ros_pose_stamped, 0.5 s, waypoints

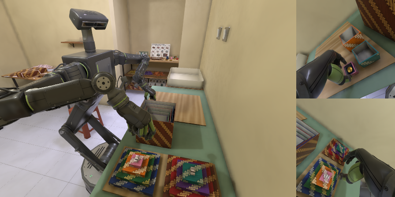R 454 -382 238, -1 0 -100, 100 0 -1, 38, tips 15 20 124, 24 74 126, 6 73 125, -10 40 66, -22 39 60. L 355 177 49, 0 -1 -100, -100 -1 0, 25, tips 15 -19 125, 15 -74 125, 7 -44 72, -10 -42 61, -22 -40 56. Base. Camera 574 -729 581, -22 85 -47, 97 25 0
right_pose: {position: {x: 0.4538, y: -0.3824, z: 0.2377}, orientation: {x: -0.707, y: -0.707, z: 0.001, w: 0.003}}
right_gripper: {position: 0.0380}
right_thumb: {thumb_x: 0.0149, thumb_y: 0.0203, thumb_z: 0.1243}
right_index: {index_x: 0.0236, index_y: 0.0735, index_z: 0.1257}
right_middle: {middle_x: 0.0060, middle_y: 0.0731, middle_z: 0.1253}
right_ring: {ring_x: -0.0097, ring_y: 0.0401, ring_z: 0.0662}
right_little: {little_x: -0.0215, little_y: 0.0390, little_z: 0.0597}
left_pose: {position: {x: 0.3553, y: 0.1773, z: 0.0486}, orientation: {x: 0.711, y: -0.703, z: 0.003, w: 0.002}}
left_gripper: {position: 0.0248}
left_thumb: {thumb_x: 0.0149, thumb_y: -0.0192, thumb_z: 0.1246}
left_index: {index_x: 0.0149, index_y: -0.0744, index_z: 0.1252}
left_middle: {middle_x: 0.0066, middle_y: -0.0436, middle_z: 0.0716}
left_ring: {ring_x: -0.0102, ring_y: -0.0415, ring_z: 0.0613}
left_little: {little_x: -0.0220, little_y: -0.0404, little_z: 0.0556}
base: {forward: 0.0000, left: 0.0000, turn_left: 0.000}

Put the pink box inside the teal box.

right_pose: {position: {x: 0.4537, y: -0.3826, z: 0.2376}, orientation: {x: -0.707, y: -0.707, z: 0.001, w: 0.003}}
right_gripper: {position: 0.0378}
right_thumb: {thumb_x: 0.0151, thumb_y: 0.0207, thumb_z: 0.1243}
right_index: {index_x: 0.0237, index_y: 0.0737, index_z: 0.1255}
right_middle: {middle_x: 0.0060, middle_y: 0.0733, middle_z: 0.1253}
right_ring: {ring_x: -0.0097, ring_y: 0.0409, ring_z: 0.0662}
right_little: {little_x: -0.0205, little_y: 0.0391, little_z: 0.0597}
left_pose: {position: {x: 0.3553, y: 0.1770, z: 0.0567}, orientation: {x: 0.711, y: -0.703, z: 0.003, w: 0.002}}
left_gripper: {position: 0.0063}
left_thumb: {thumb_x: 0.0149, thumb_y: -0.0321, thumb_z: 0.1246}
left_index: {index_x: 0.0149, index_y: -0.0624, index_z: 0.1252}
left_middle: {middle_x: 0.0066, middle_y: -0.0436, middle_z: 0.0738}
left_ring: {ring_x: -0.0102, ring_y: -0.0404, ring_z: 0.0665}
left_little: {little_x: -0.0212, little_y: -0.0392, little_z: 0.0598}
base: {forward: 0.0001, left: 0.0000, turn_left: 0.000}
